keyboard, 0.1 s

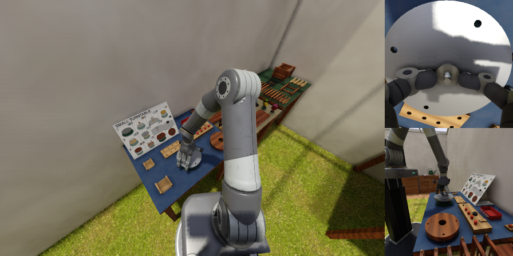R -26 825 455, 0 100 0, -44 0 -90, 25, tips 0 -27 158, 30 95 176, 0 21 160, -30 95 176. Base. Camera 1703, 0 75 66, 100 0 0

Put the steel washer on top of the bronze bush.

> z3 thumb 0 -3 0 middle 0 4 0
